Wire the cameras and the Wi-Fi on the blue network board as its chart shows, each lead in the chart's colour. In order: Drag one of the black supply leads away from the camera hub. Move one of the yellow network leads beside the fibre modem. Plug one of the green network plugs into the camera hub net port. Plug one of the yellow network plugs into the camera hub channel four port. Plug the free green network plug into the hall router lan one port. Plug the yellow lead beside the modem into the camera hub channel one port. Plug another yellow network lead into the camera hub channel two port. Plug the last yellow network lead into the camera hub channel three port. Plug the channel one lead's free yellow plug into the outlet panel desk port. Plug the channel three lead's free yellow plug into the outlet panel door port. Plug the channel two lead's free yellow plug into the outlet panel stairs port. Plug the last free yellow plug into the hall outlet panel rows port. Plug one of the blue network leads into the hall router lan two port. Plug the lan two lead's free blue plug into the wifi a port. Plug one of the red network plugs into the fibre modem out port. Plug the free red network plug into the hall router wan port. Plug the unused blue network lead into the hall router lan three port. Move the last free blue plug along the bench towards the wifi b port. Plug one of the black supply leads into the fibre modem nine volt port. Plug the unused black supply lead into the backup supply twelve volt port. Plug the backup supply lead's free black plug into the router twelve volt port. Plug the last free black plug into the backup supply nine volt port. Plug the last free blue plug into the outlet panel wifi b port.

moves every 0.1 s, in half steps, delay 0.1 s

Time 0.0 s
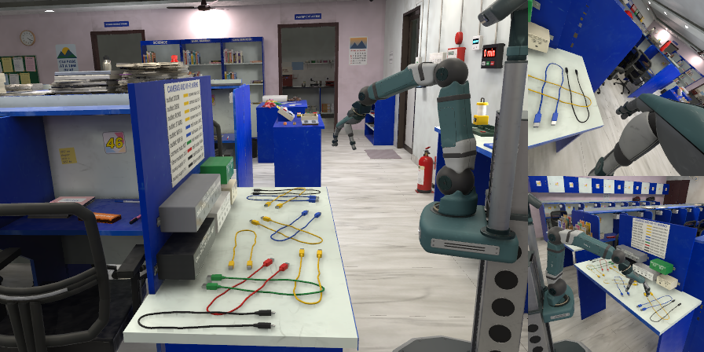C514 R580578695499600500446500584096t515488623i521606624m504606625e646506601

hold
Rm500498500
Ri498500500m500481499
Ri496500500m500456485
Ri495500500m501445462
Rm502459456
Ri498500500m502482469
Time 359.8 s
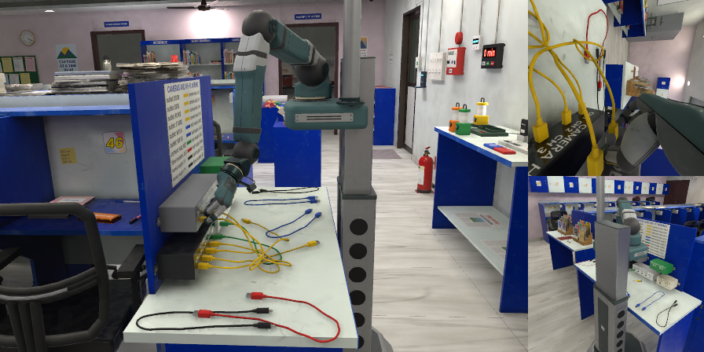C514 R455595523428569488518501402010t521530606i518565608m506544565e496470575

R508488499500498500500m500500502
R518478496500496500500m500500502
R532468497500494500500m500500504
R544462498500492500500t499500500m500500505
R550462495500490500500
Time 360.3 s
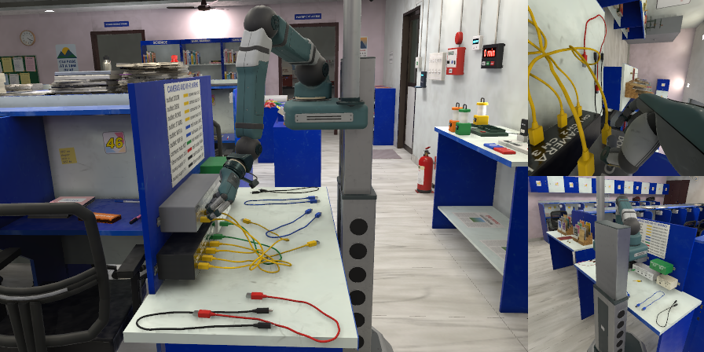C514 R459590522429568485521501402010t519529606i518565608m506544570e500464576

R548468493500490500500m500500503
R538478494
R524486496500496500500
hold
hold
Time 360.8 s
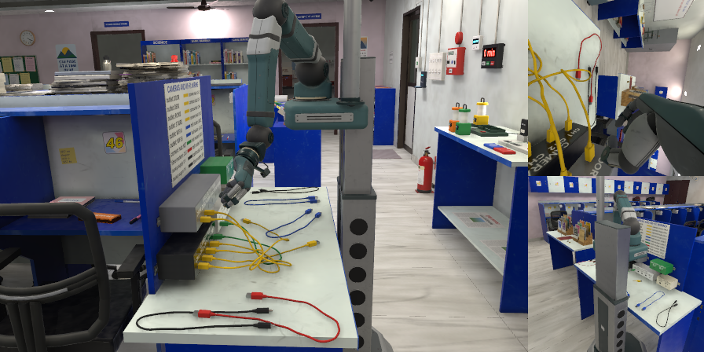C514 R469584521430568481527501404010t518529606i518565608m506543574e505459576

hold
B497500500
B486500501
B471500502
B459500503
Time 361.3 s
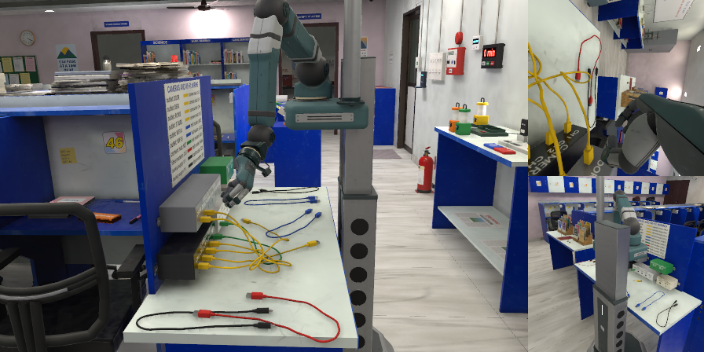C514 R472584520430569481527501404010t518529606i518565608m506543574e511459575

B456500503
B464500503
B480500502
hold
hold
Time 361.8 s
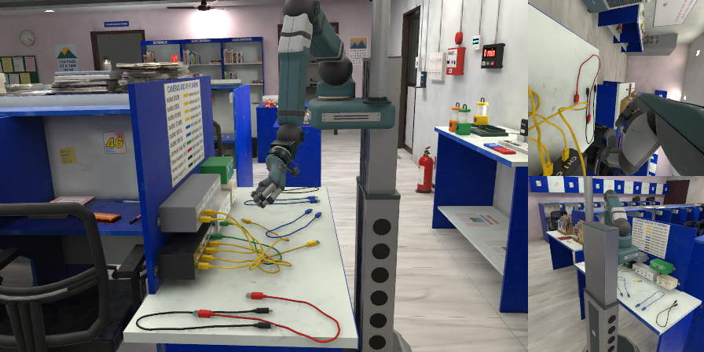C514 R491584518430568480528501404010t518529606i518565608m506543574e526459573

hold
hold
hold
hold
R495508516502504498500t499497500i499502500
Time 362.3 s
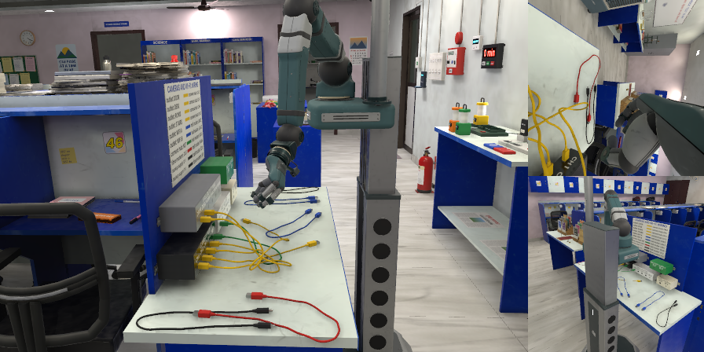C514 R490584518430568480528501404010t518529606i518565608m506543574e526459573

R493518535504506496500t499494501i499505500
R490532563505512491500t499495500
R484542588507518487500
R477550606507524483500
R474552615507528483500
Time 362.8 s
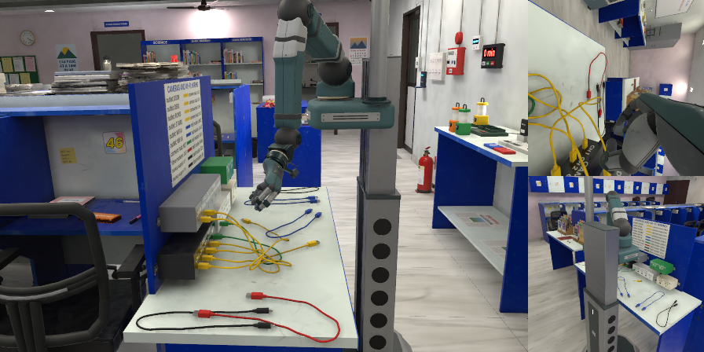C514 R488590530433573488520503402018t517524606i517570608m506543574e521461575

R467554619503534484500
R460552618499538484500
R456552618497542484500
R459552620497544484500
R467552621495544484500
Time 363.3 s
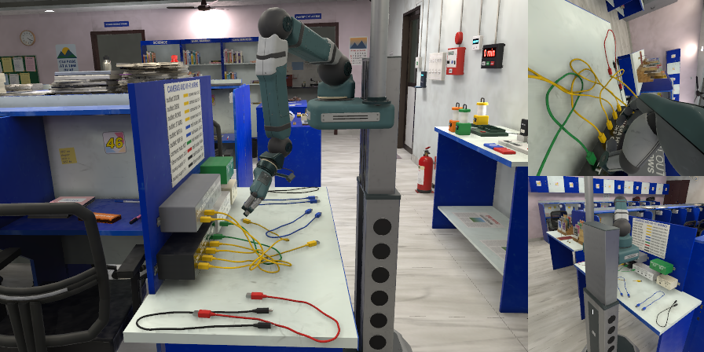C514 R479605563446583510486503401018t517524606i517570608m506543574e502471584

R473550625493546487500
R483548626491548487500
R491548627491548487500
R501546622491546487500
R508540612493544489500
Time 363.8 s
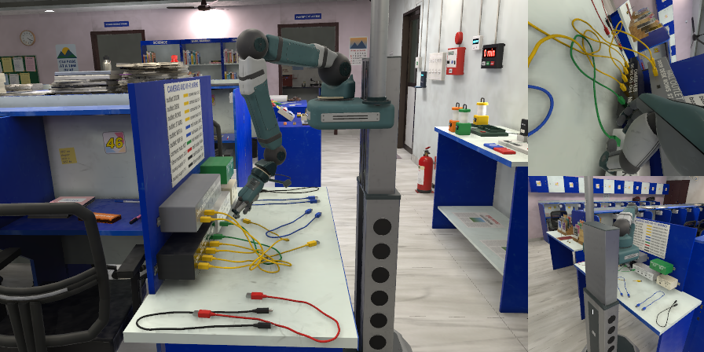C514 R476618595464591522447500415018t517524606i517570608m506543574e486485600

R510530585493534493500
R507520558495524494500
R503508530
R501502512500504500500
R500500504
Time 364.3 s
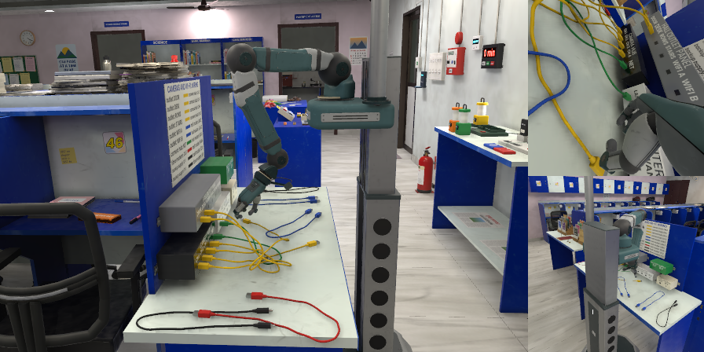C514 R478624610475593525430500429018t517524606i517570608m506543574e481491610

hold
hold
hold
R501502516509488513500t500501500i500498499
R505508534521476528500t500505499i501495498m500500498
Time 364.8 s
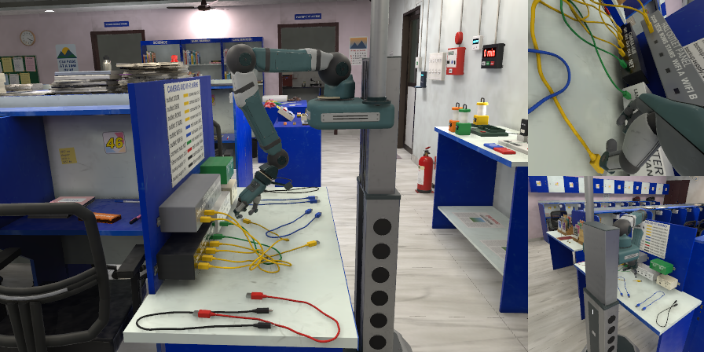C514 R478624612471592526432499427018t517524606i517570608m506544574e480492611

R508514547532468541500t500502500i500498500m499500500
R508520549536468547500t501505499i501496499m500500498
R507530535527478534500t500499500i500499500m500500501
R504536518514490517500t500499501i500501501
R501534506
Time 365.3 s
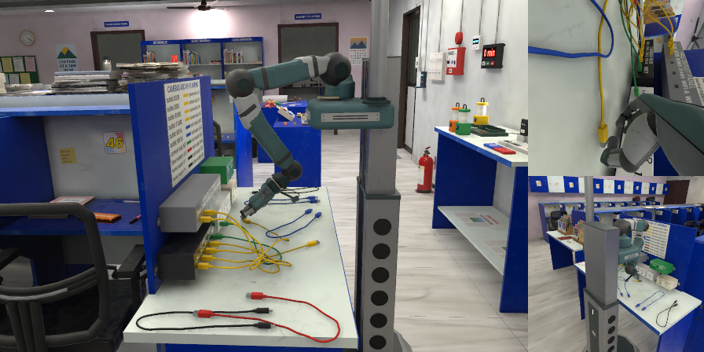C514 R479629621440572536448500414012t517528606i518566607m506543573e479510616

R500528502
hold
R500504500
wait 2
R500500500500500500500t500505500i500495500
hold
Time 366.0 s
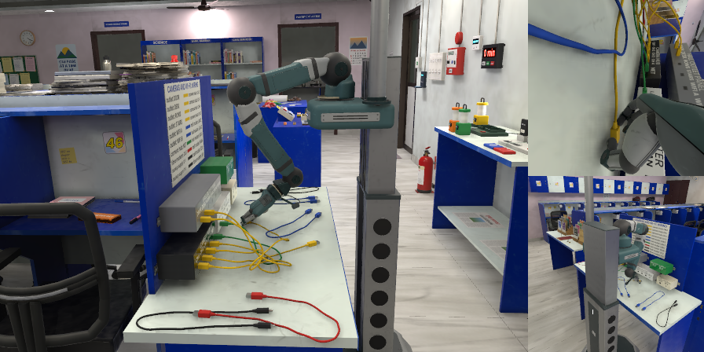C514 R479633621439571537449500414013t517527607i517567608m506543574e480516616

Ri500495500
Ri501495500
Ri501495500
Rt501498500i501495500
Ri500499499
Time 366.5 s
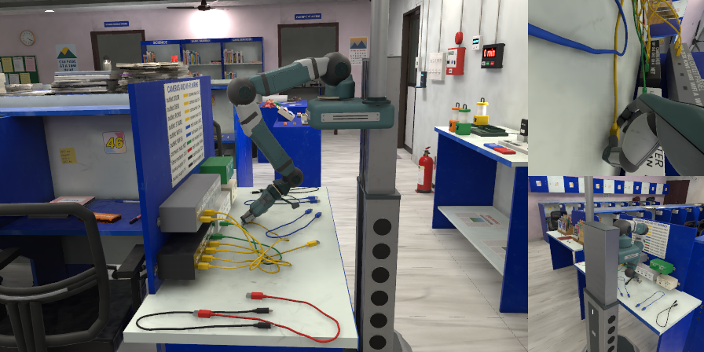C514 R478633621439571536449500414006t517531607i518560608m506543574e480516616

Rt501506497i501495497m500500499
Rt501513494i502489493m500500497
Rt501514493i502488493
Rt501509496i501492496m500500497
Rt501506497i501495498m500500497
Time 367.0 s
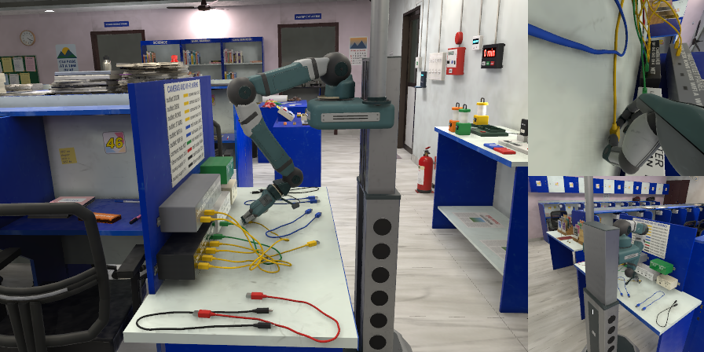C514 R479633621439571537449500414004t518532606i518558607m506544571e480516616

R500496500i501494497m500500497
R500486500m500500497
R500470500m500500497
R498454500
R500452502m500500497
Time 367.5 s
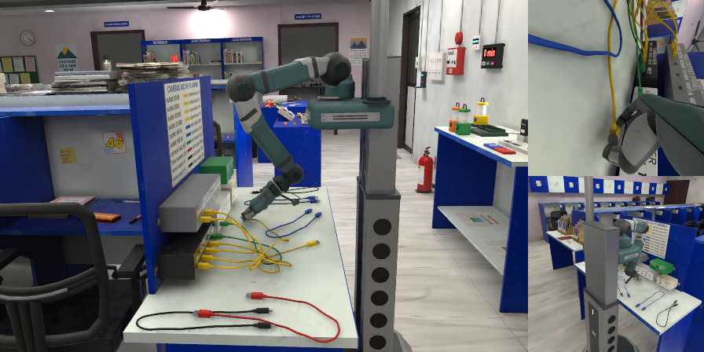C514 R479629621439571536449500414004t518533607i518558607m506544567e479514616

R500462502
R500478500
R500490500m500501498
hold
hold
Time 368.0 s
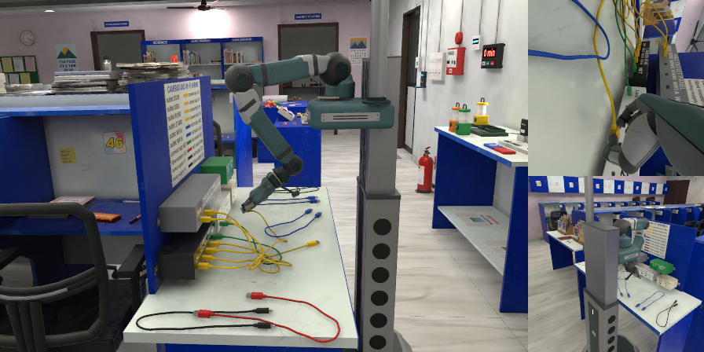C514 R479622621439571537449500414004t518533607i518559607m506545563e479506616

hold
R500496500
R500486500e500486500
R500472500e500472500
R500458500e500458500
R500448500e500446500
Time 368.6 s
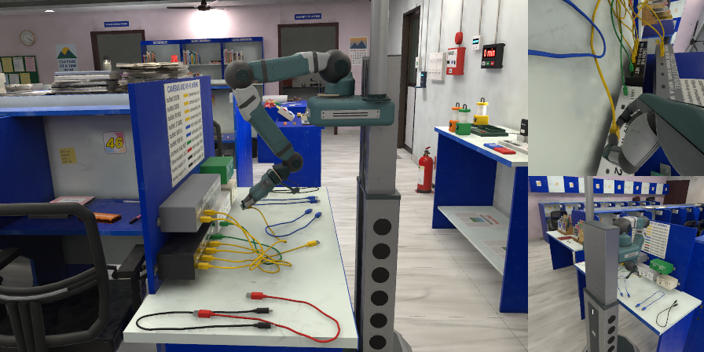C514 R479617621439571537449500414004t518533607i518559607m506545563e478501616

R500448500e500446500
R500450500e500450500
R500452500e500452500
R500452500e500452500
R500454500e500452500
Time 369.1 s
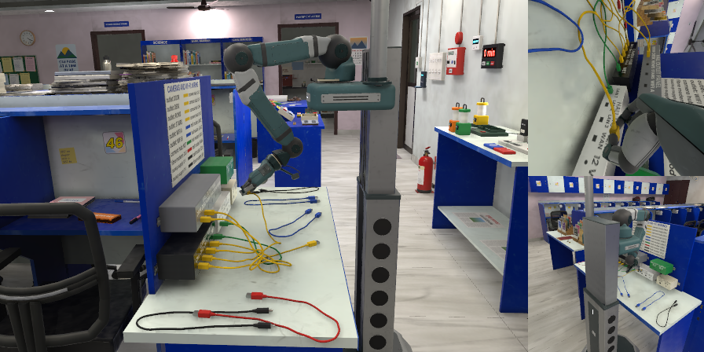C514 R479605621439571537449500414004t518533607i518559607m506545563e478490616

R500452500e500452500
R500452500e500452500
R500454500e500454500
R500464500e500462502
R500478500e500476500
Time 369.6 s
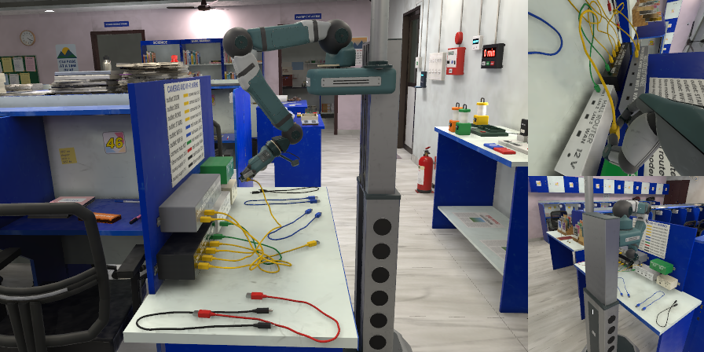C514 R479592621439571537449500414004t518533607i518559607m506545563e478476616

hold
Rt499505496
R500498500
hold
hold
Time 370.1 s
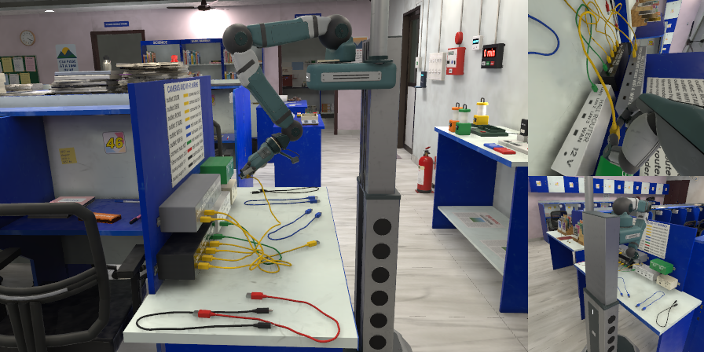C514 R478591621439571537449500414004t518533606i518559607m506545563e479475616

hold
hold
hold
hold
R500500482500494500500
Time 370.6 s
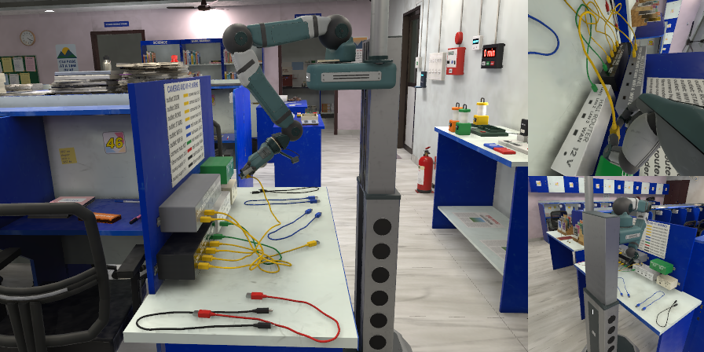C514 R479591621439571537449500414004t518533606i518559607m506545563e479475616

R498500460502486500500
R497500426502474500500
R497500398504466500500
R497500378504462500500t500506496
R498500370504460500500t500507495i502491495
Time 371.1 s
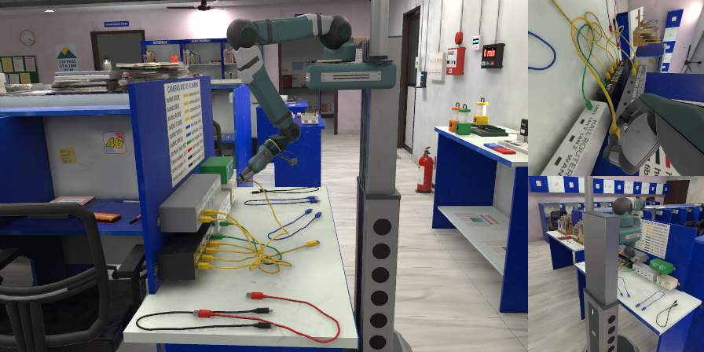C514 R477591601432570524470503405004t518533606i518559607m506545563e485471599

R498500366504462502500t500509494i502490494
R500500365504464502500t500511493i502488493
R498500368504468502500t501512493i503487493
R495500376504472500500t501514491i503485491
R485502401502482500500
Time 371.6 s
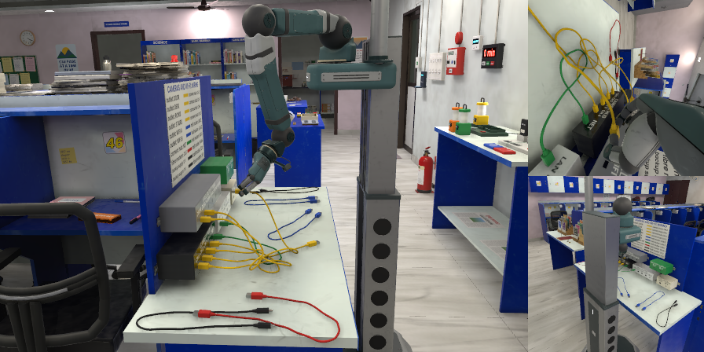C514 R475591568427568506499507400003t517533606i525558607m506545563e498464581

R478502432502490500500t503516491i497484492
R475502464500498500500i500483491
R479502486
R488502497t503513492i503486491
Rt502508495i501490494m500501499
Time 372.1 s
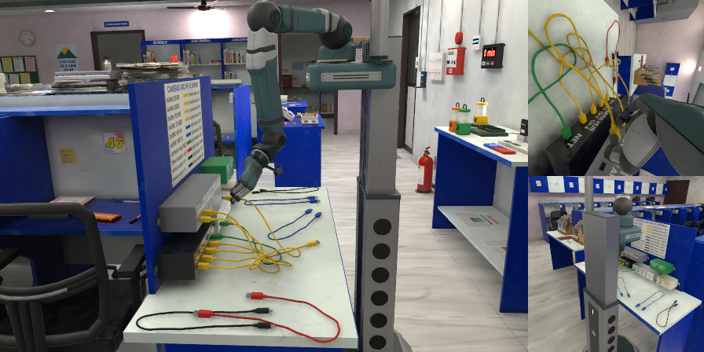C514 R470592558426568504502508400004t517533607i518559609m506545563e500463579

Rt502507495i502491495
hold
hold
R494504505498504498500
R489508511493510495500
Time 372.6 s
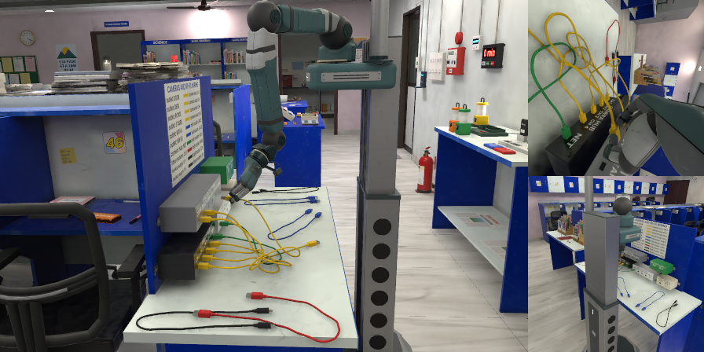C514 R470592558426568504502508400004t518533607i518558608m506546562e500463579

R482514518491516493500
R478516522489518491500
R478514520491516491500
R479508516493512495500
R483504510496508496500
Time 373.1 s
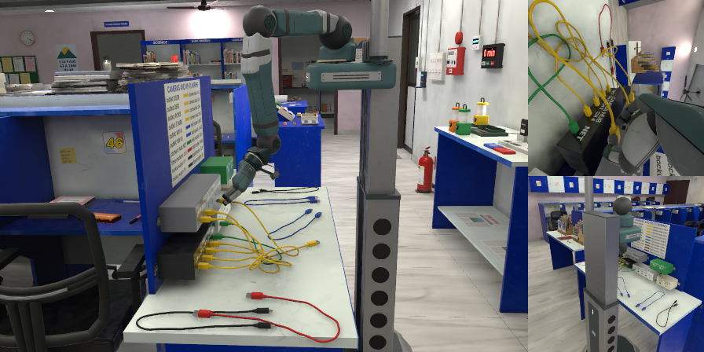C514 R465596563432573508488500401004t518533607i518558608m506546562e496467583

R484502505
R486500503500502500500
R488500503500502500500
R490498505500502500500
R495498507500502500500
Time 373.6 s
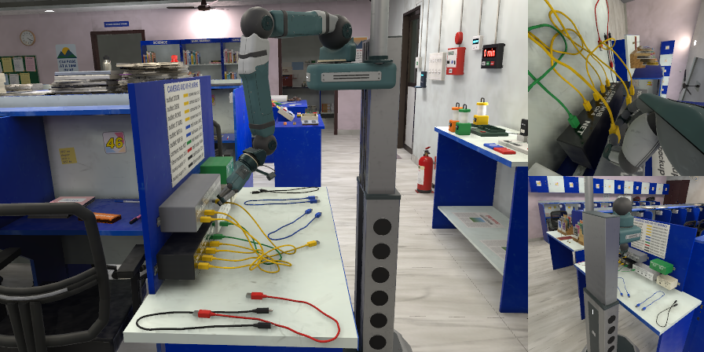C514 R461596564433574510485500401004t518533607i518558608m506546562e495467585

R497500508t500508496m500499501
R497500506500502500500t500510495i502489494
R497500506t500511494i502487492
Rt501513493i503485491
Rt501514493i503484490
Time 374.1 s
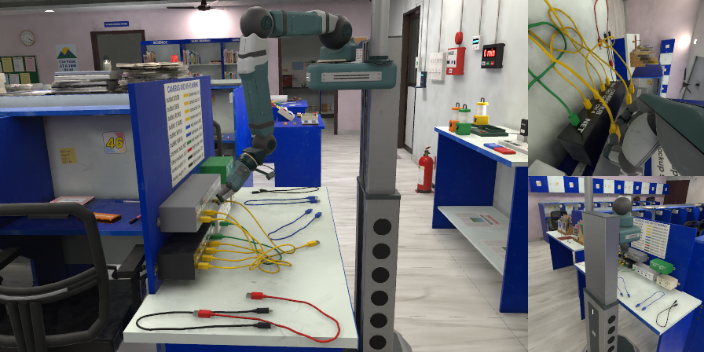C514 R461596565433573511484500401003t518533606i518559608m506545563e494467585

Rt502516492i504482489
hold
Ri503482488
Ri503482489
hold
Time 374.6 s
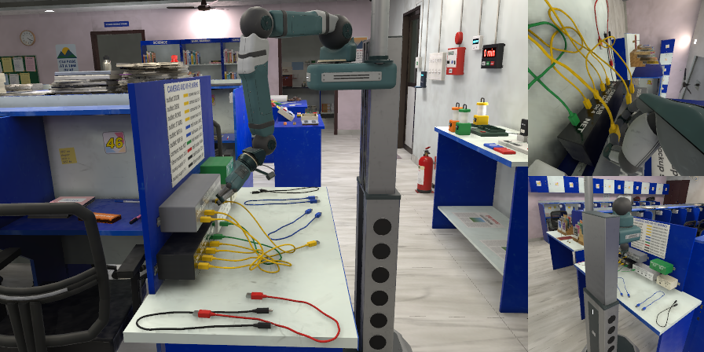C514 R461596565433573511484500401003t518534606i518559609m506545563e494467585

hold
R498500504494504501500
R498500504490506501500
R496500504488506501500
R496498504492506501500
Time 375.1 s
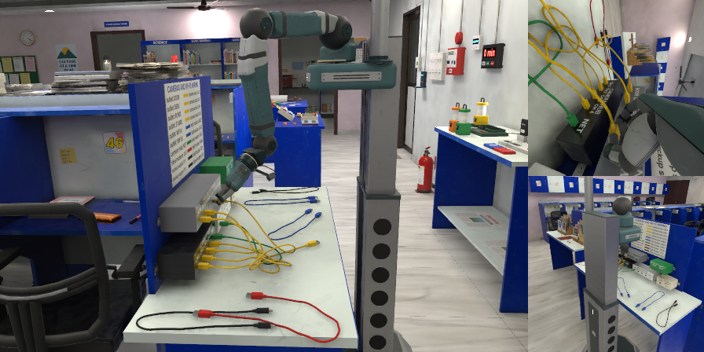C514 R461596565433573509482495402003t518534606i519559609m506545563e494467586

R496498504502500500500
R496500504514494499500
R496500504520490498500
R498500502520488498500
hold
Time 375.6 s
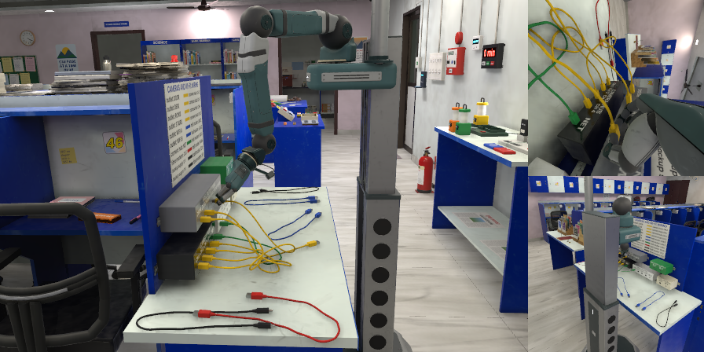C514 R461596565433573512487504401003t519534606i519559609m506545563e494465585

R498500504502500500500i503482487
R498500504494506499500
R498500504488508499500
R498500504490506501500
hold
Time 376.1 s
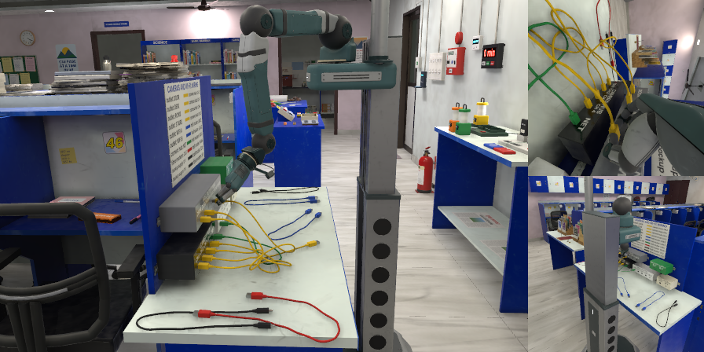C514 R461596565433574511484501401003t518534606i519559609m506545563e494466586

hold
R496498504506496499500
R496498504514492499500
R494498503520488500500
R494498503520488500500
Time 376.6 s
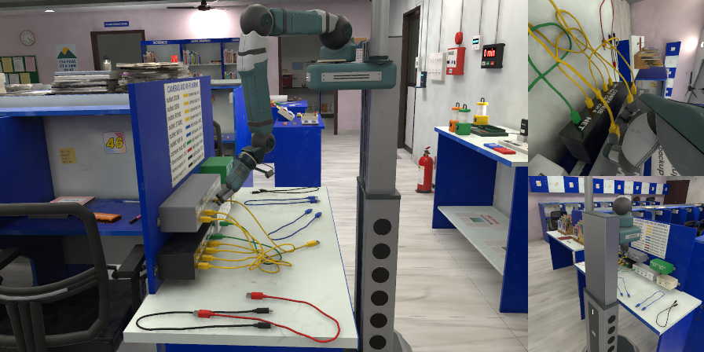C514 R461596565432573513489508401003t519534606i519559608m506545563e494464585

hold
R494500505500500500500t499515492
R494500505490508501500
R494500505482512502500
R494498505476514502500
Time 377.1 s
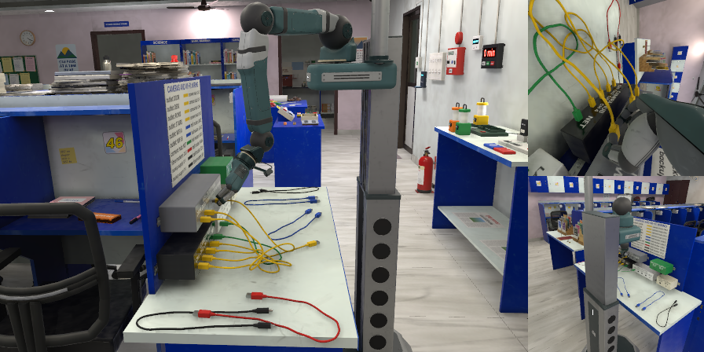C514 R461596565432572513488507401003t519534606i519559608m506545563e494465586

R494500505476514502500
R496500504476514502500
R499500506476512502500
R499498506482510502500
hold
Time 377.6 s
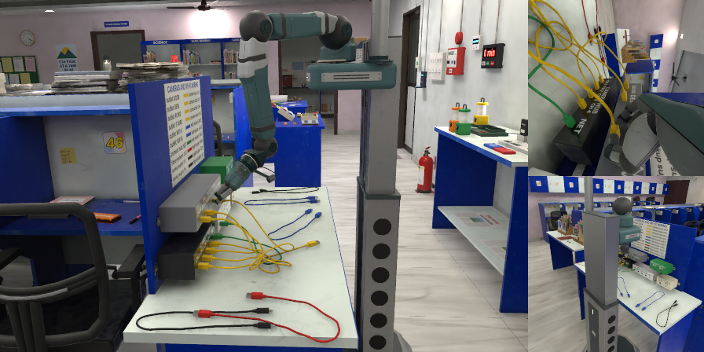C514 R460596565432573506478488403003t517534606i519560609m506545563e494470586

R498500504504498500500
R498500504516494499500
R498498504518492496500
R498498504516492497500
R498498504510496499500
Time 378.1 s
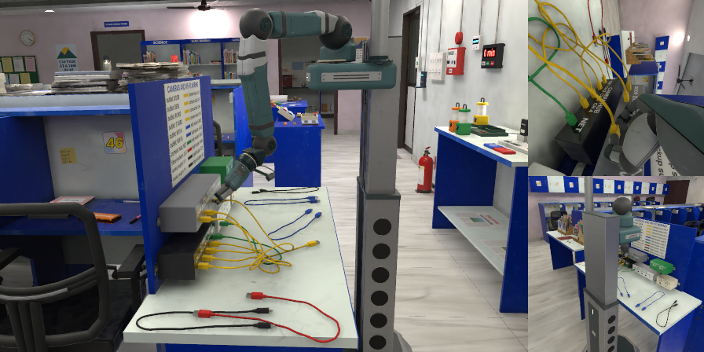C514 R460596565433574510482498402003t517534606i519559609m506545563e494467586

R498500504504498500500
hold
hold
Rt503516492i504480486
R496500504t503517491i504479484
R494500505
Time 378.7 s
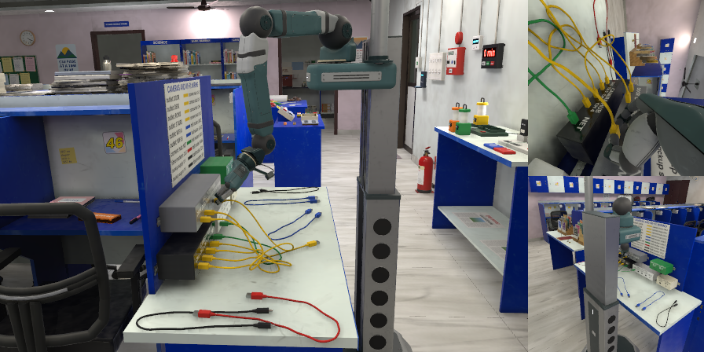C514 R460596565433573511484499401003t517534606i519559609m506545563e494466586

R490500505500502500500
R486500503
R482500504500502500500
R480500504
R480500504500504500500t502519488i504480487
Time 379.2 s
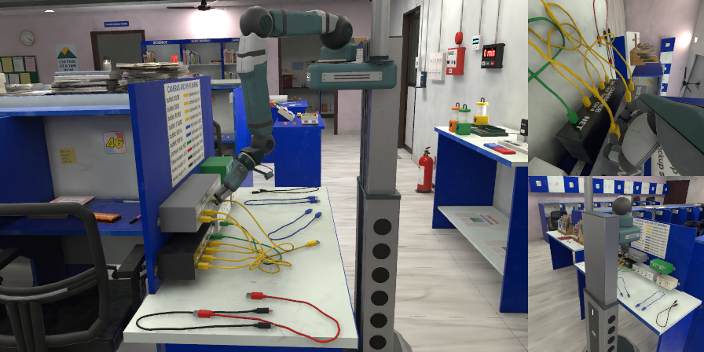C514 R459596565433573512483500401003t518534606i519559608m506545563e493466586

R482500504
hold
hold
hold
hold
hold
